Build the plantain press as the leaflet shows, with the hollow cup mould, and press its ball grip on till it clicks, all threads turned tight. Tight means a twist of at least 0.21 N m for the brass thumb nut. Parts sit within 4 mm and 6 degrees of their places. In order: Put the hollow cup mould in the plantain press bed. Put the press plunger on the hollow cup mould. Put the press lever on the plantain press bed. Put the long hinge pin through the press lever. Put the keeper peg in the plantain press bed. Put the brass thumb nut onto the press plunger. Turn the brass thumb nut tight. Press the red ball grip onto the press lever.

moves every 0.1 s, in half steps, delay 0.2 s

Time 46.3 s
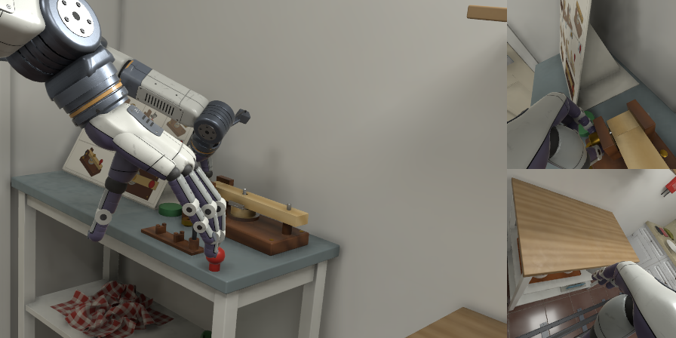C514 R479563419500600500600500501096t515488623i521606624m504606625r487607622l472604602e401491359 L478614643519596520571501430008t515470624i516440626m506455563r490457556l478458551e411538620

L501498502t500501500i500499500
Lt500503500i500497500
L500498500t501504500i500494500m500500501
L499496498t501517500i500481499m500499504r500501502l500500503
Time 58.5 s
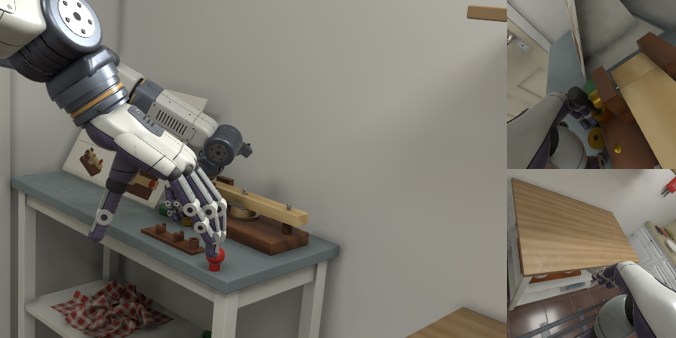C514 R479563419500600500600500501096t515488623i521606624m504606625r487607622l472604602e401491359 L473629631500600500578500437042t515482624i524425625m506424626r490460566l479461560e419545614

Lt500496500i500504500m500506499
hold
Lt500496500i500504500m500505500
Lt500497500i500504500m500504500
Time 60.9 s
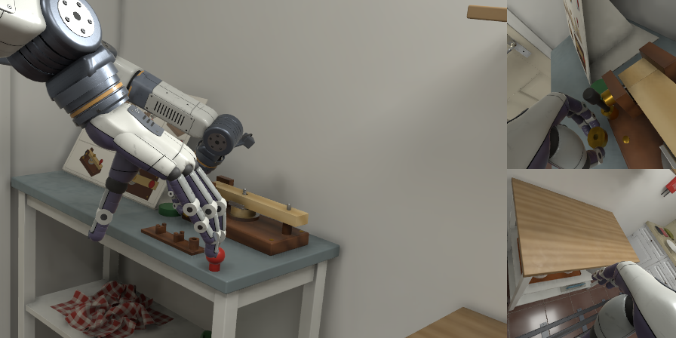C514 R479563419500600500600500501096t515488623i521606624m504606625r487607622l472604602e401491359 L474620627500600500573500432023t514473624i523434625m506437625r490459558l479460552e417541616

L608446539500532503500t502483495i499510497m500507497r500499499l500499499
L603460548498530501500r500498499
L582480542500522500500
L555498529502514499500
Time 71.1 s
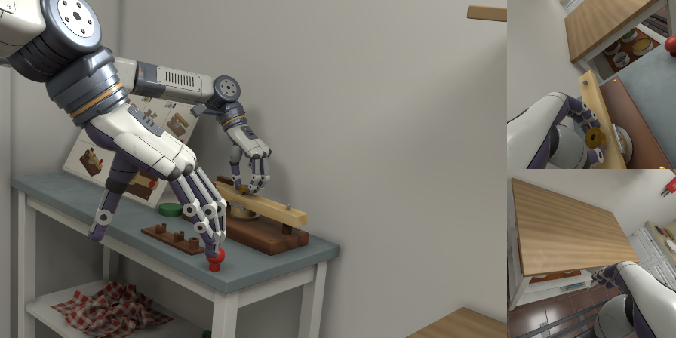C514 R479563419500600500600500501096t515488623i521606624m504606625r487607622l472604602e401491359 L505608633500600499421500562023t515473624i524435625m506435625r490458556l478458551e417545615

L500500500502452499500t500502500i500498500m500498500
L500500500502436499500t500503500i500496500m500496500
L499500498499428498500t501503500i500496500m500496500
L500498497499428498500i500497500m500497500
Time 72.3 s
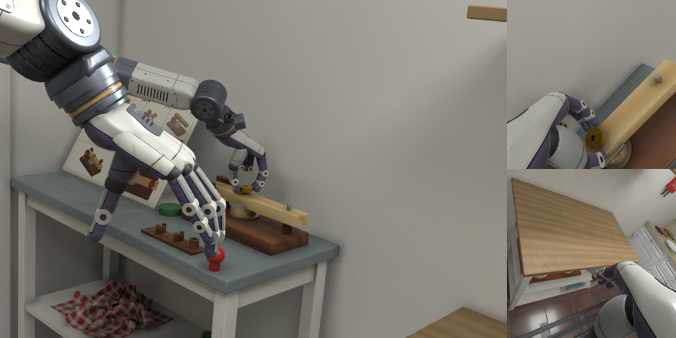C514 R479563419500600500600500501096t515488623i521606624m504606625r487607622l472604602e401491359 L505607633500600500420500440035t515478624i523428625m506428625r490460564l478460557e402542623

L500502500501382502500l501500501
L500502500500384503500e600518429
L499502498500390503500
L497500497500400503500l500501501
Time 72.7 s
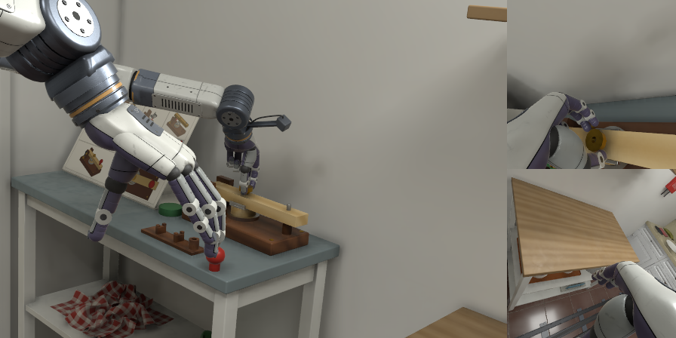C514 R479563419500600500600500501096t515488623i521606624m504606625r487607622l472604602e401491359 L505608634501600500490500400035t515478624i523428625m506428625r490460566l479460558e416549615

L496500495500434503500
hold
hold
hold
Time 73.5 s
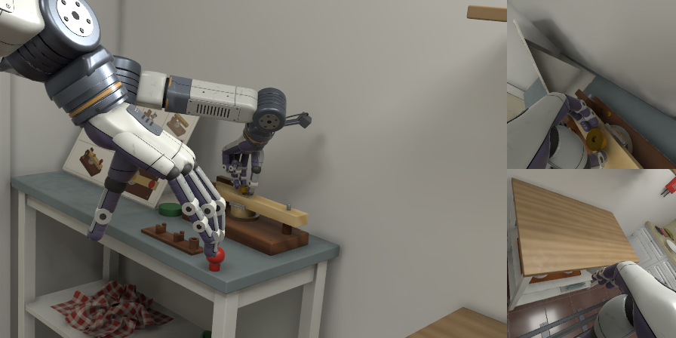C514 R479563419500600500600500501096t515488623i521606624m504606625r487607622l472604602e401491359 L505607633500600500547500412035t515478624i523428625m506428625r490460566l479461560e434550599

L498500501500514500500t500490498i500504499m500504499r500500498l500499498e489494518
L498500501500524500500t501486495i499504498m499505497r500500497l501500497
L500500503499558498500t501483495i499507498m499508497r500500497l501499497
L501500502499592498500i499507498r500500497l501499497
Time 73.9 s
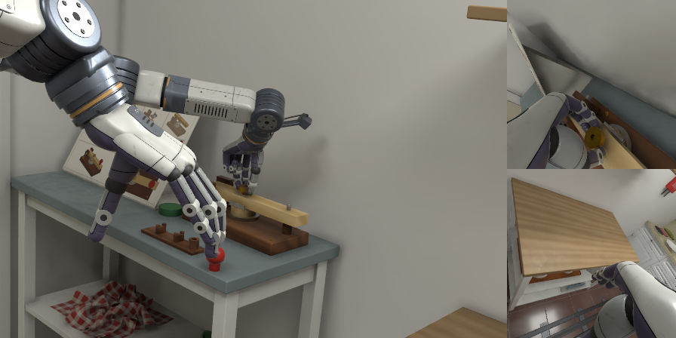C514 R479563419500600500600500501096t515488623i521606624m504606625r487607622l472604602e401491359 L505608633500600501540501408026t516473624i524432625m506432625r490460565l478461558e433550601

L498498501500614500500i499508498m500509497r500500497
L498500501500620500500r500500497l500500498
L500500500498620501500t500484496r500500497l500500498e410468558
L502498499499616498500
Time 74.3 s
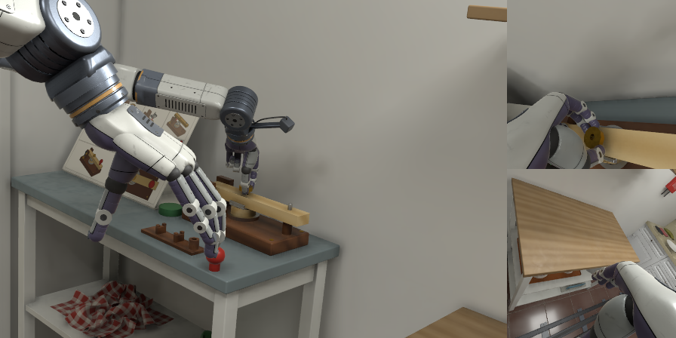C514 R479563419500600500600500501096t515488623i521606624m504606625r487607622l472604602e401491359 L505608633500600500474500403023t516472624i523433625m506433624r490460561l479460555e418549613

L502498499499602498500m500507498r500499497l500499498e447468530
L500498500499584498500
L503500500499574498500
L503500500499570498500t500484495m500508497r500499499l500499499
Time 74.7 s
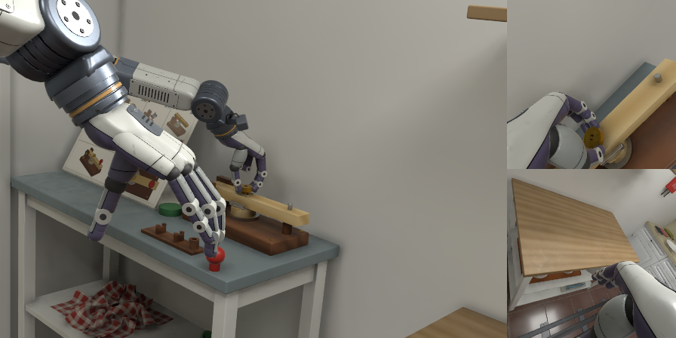C514 R479563419500600500600500501096t515488623i521606624m504606625r487607622l472604602e401491359 L505608633499600500414499450023t516471624i523434625m506433625r490459558l479459552e403542623

L503500500499570498500
L501500502499568498500
L503500500500570497500r499499499
L502500499502574499500
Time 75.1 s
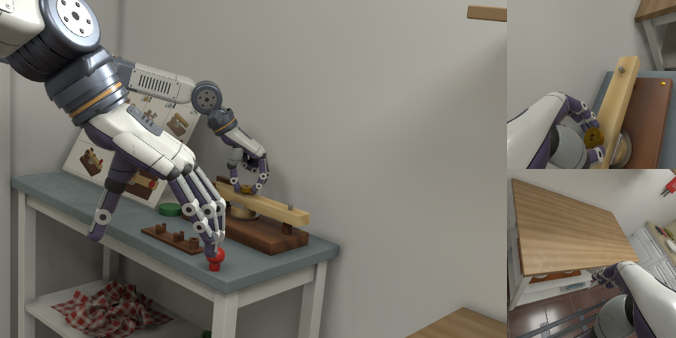C514 R479563419500600500600500501096t515488623i521606624m504606625r487607622l472604602e401491359 L505608633499600500400499498023t516472624i523434625m506433625r490458557l478458551e401542623

L503500500500580500500
L502500499498574501500
L500500497499548498500
L502500496500518500500
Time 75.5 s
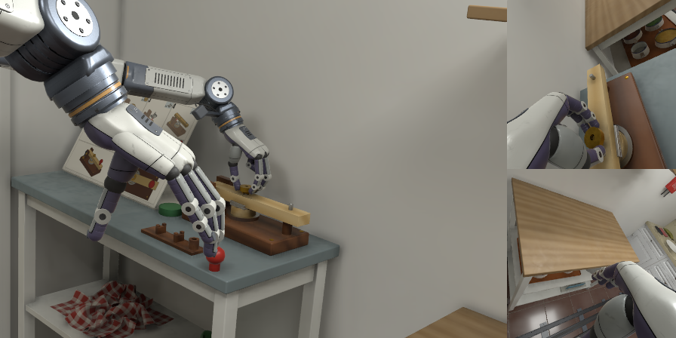C514 R479563419500600500600500501096t515488623i521606624m504606625r487607622l472604602e401491359 L505608634500600500413500550023t516472624i523434625m506433625r490458556l478458551e409546619

hold
hold
L500500500500488500500t499488497i500505499m500505498
L500500500500472500500t500497500i500501500m500502500
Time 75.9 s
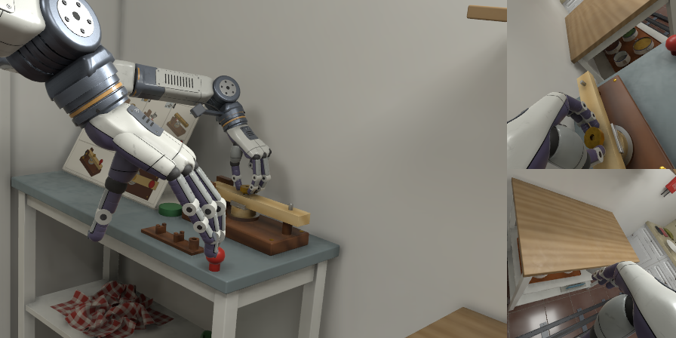C514 R479563419500600500600500501096t515488623i521606624m504606625r487607622l472604602e401491359 L505608633500600500421500561023t516472624i523434625m506433625r490458556l478458551e416547615

L501498502500452500500t500501500i500499500m500499500e448486532
L501500502500436500500t501503500i499496500m500497500
L501500502500428500500t501503500m500496500
L500500500500426500500i500497500
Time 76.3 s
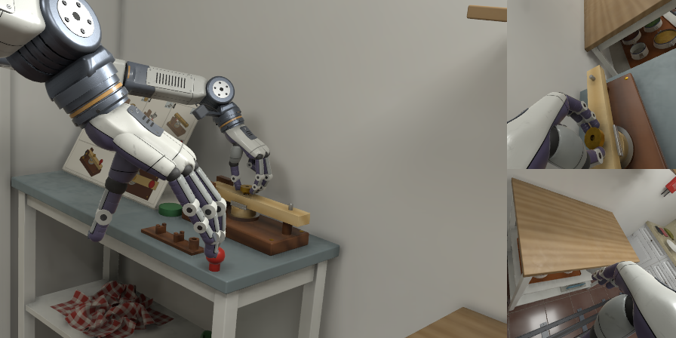C514 R479563419500600500600500501096t515488623i521606624m504606625r487607622l472604602e401491359 L505608633500600500408500539027t515474625i524433625m506432625r490458556l478458551e410546619

L502500499499430498500m500499500
L502500499499432498500t500502500i501500500r500502503l500500502
L503500500500430500500i500500501r500502506l501502505e499510498
L501500502500422500500i500499501r500502506l501503504e506528492
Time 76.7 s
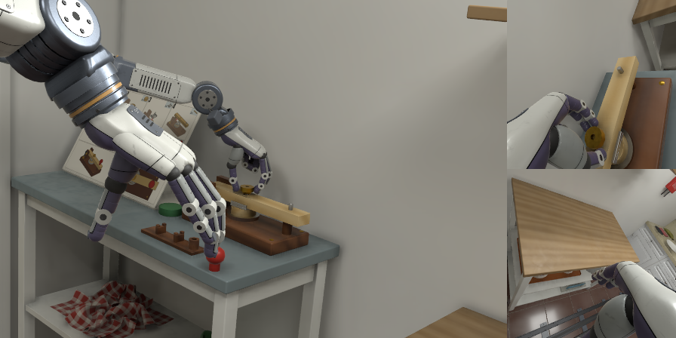C514 R479563419500600500600500501096t515488623i521606624m504606625r487607622l472604602e401491359 L505608633500600500401500489032t515476625i523429625m506429625r490458556l478458551e402542623

L501500502500416500500i500499500m500499500r500500503l501502504
L500500503500406500500r500500502l500500503
L501500502500392500500r500500502
L501500502500382500500l500500502
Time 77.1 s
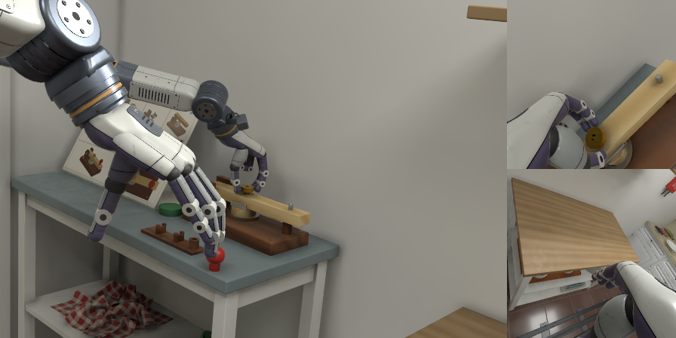C514 R479563419500600500600500501096t515488623i521606624m504606625r487607622l472604602e401491359 L505608634500600500422500437034t515478624i523429625m506428625r490460562l479461557e403545622

L502500499501380502500r500500502
L499502498500384503500r500500502
L499502498500394503500e599504419
L499502498500408503500
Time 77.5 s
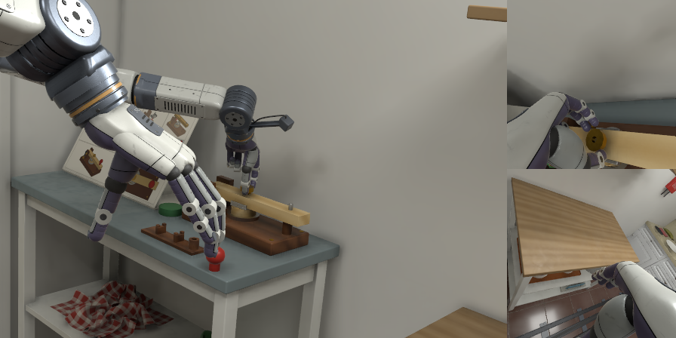C514 R479563419500600500600500501096t515488623i521606624m504606625r487607622l472604602e401491359 L506608634501600500494500400035t515478624i524428625m506428625r490460565l478461559e417551613

L497500497500440503500
hold
hold
hold
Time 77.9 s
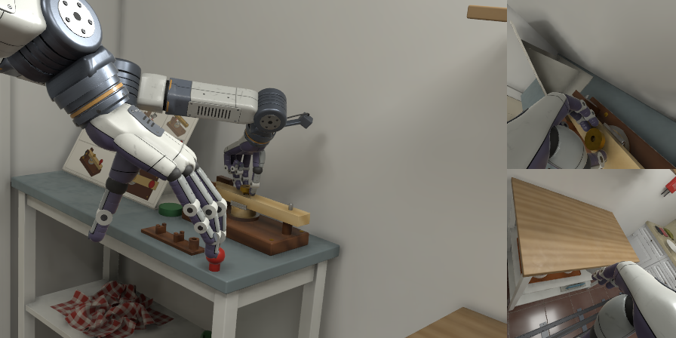C514 R479563419500600500600500501096t515488623i521606624m504606625r487607622l472604602e401491359 L506608634501600500547500412035t515478625i524428625m506428625r490460566l478461559e434551598

hold
hold
L500500500500504500500t500489500i500510500m500510500
L500500500500508500500t500496499i500501500m500501500
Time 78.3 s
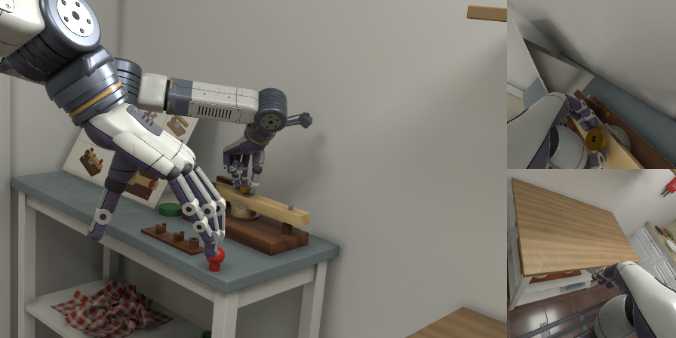C514 R479563419500600500600500501096t515488623i521606624m504606625r487607622l472604602e401491359 L505608634500600500547500412035t515478625i524428625m506428625r490460566l478461559e435551598

L497500500498514501500t500490498i500503499m500503499r500499498l501500499
L498500501498524501500t501485495i499504498m500504497r500500497l501500497
L500500503500556500500t501483495i499507498m500507497
L501500502502588499500t501485496r500500497l501500497
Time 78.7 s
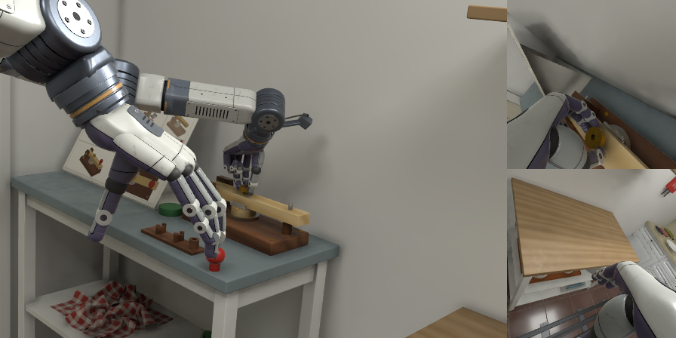C514 R479563419500600500600500501096t515488623i521606624m504606625r487607622l472604602e401491359 L505608633500600500540500408026t516472624i524432625m506431625r490460565l479461558e433552599

L497498500499608498500i499507499m500508498r500500497e404486581
L497498500499618498500l500500498
L500500500499620498500t500485496r500499497l500500498
L500500497499620498500i499507498l500500498
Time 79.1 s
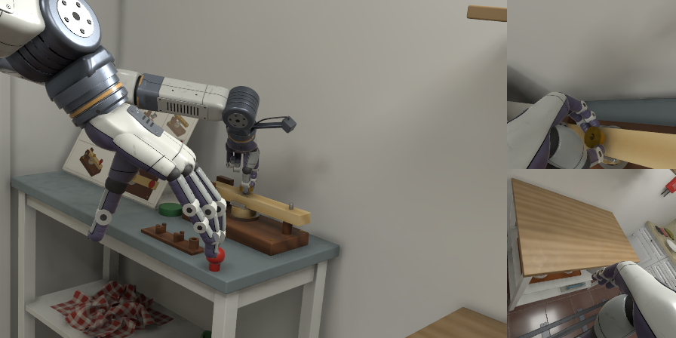C514 R479563419500600500600500501096t515488623i521606624m504606625r487607622l472604602e401491359 L505608634499600500477500403023t516471624i523433625m506432624r490460561l479460555e419552612

L500498497499608498500e445468535
L502500499499590498500r500499498l500499498
L503500500499578498500
L502498499499574498500
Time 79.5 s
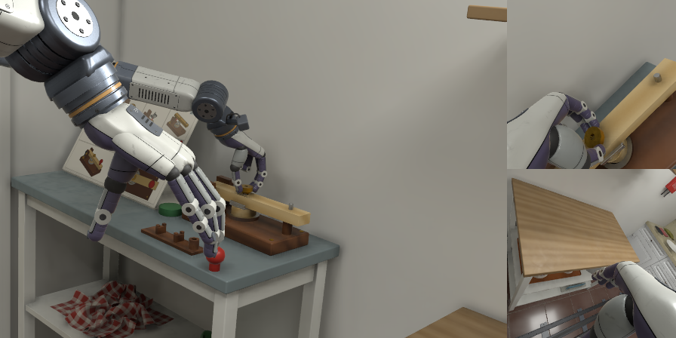C514 R479563419500600500600500501096t515488623i521606624m504606625r487607622l472604602e401491359 L505608633499600500414499449023t516471624i523433625m506433625r490459558l479460553e403546622

L502498499499572498500t499485495r500499499l500499499
L502500499499570498500
L502500499499572498500
L502500499500578500500
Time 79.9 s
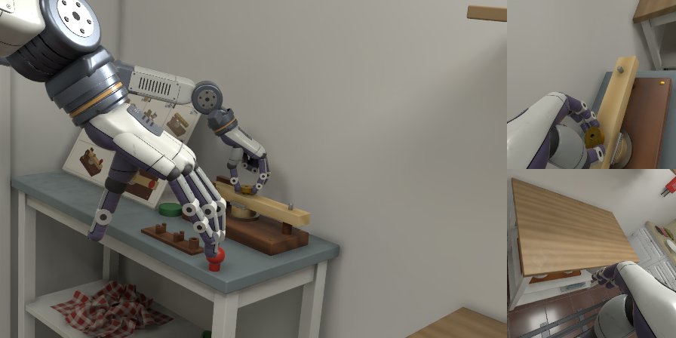C514 R479563419500600500600500501096t515488623i521606624m504606625r487607622l472604602e401491359 L505608633499600500400499499023t516471624i523433625m506433625r490458557l478459551e401545623

L500500500500582500500
L502500499500572500500
L500500497500540500500
L500498497500514500500
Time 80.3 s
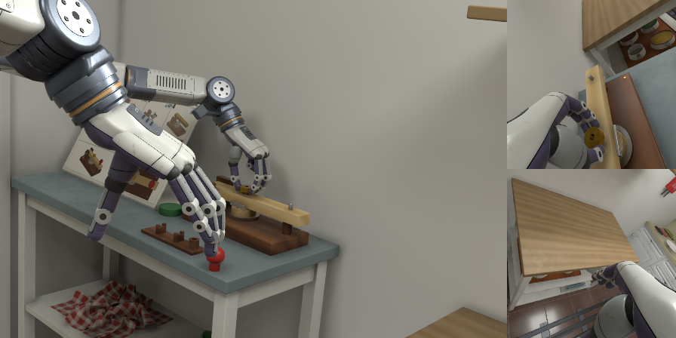C514 R479563419500600500600500501096t515488623i521606624m504606625r487607622l472604602e401491359 L505608634500600500415500552023t516471624i523434625m506433625r490458556l478459551e411549618

hold
hold
hold
L502500499502488499500t500490498i500504500m500504499
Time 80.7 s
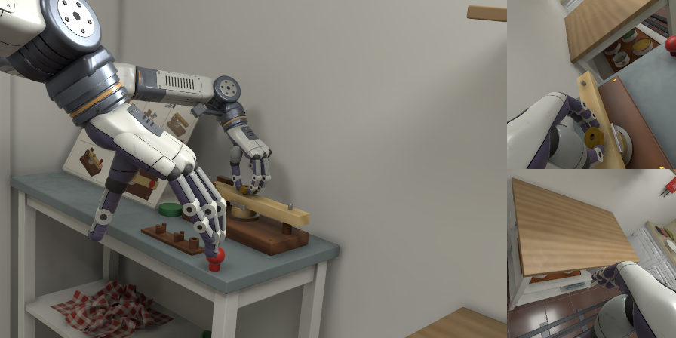C514 R479563419500600500600500501096t515488623i521606624m504606625r487607622l472604602e401491359 L505608633500600499421500561023t515471624i523434625m506433625r490458556l478459551e417549614

L500500500502472499500t500498500i500501500m500501500e463496527
L500498500500450500500t500501500i500498500m500498500
L501500502500432500500t501503500i500496500m500496500
L501500502500426500500
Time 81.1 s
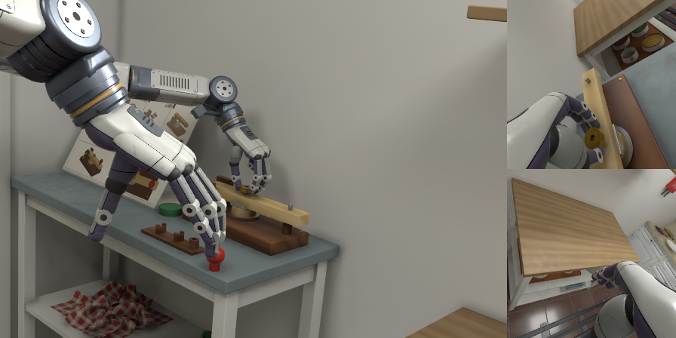C514 R479563419500600500600500501096t515488623i521606624m504606625r487607622l472604602e401491359 L505608633500600500413500550025t515473624i524434625m506432625r490458556l478459551e413549616

L500500500500426500500m500499500
L500500500499428498500t500502500r500501502l500501501
L502500499499428498500i500499500l500501503
L503500500500426500500t499502500m500499500r500501506e499506498
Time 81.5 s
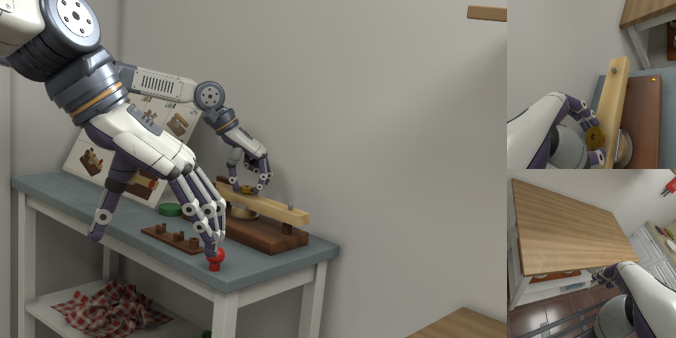C514 R479563419500600500600500501096t515488623i521606624m504606625r487607622l472604602e401491359 L505608633499600500400499499031t516475624i524430625m506429625r490458556l478459551e402545622

L501500502500418500500i500499500r500501504l501501505
L501500502500412500500t500501500i500499500
L501500502500400500500t500501500r500500502l500500503
L501500502501388502500r500500502l500500502
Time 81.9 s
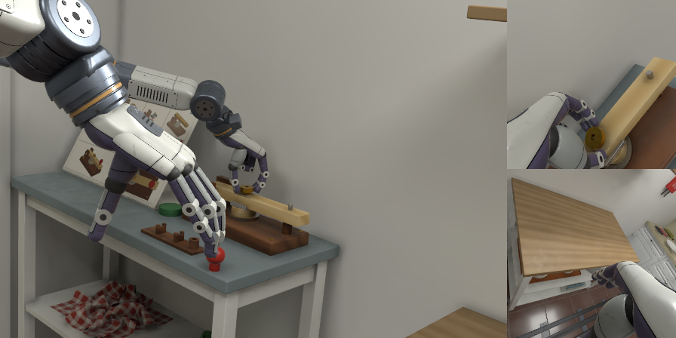C514 R479563419500600500600500501096t515488623i521606624m504606625r487607622l472604602e401491359 L505608633500600500416500446034t515477624i524429625m506428625r490459562l478460556e401545623

L501500502501380502500m501500500r500500502
L500500500500380503500r500500502l500500501
L499502498500386503500r500500502l500500501
L497502497500398503500
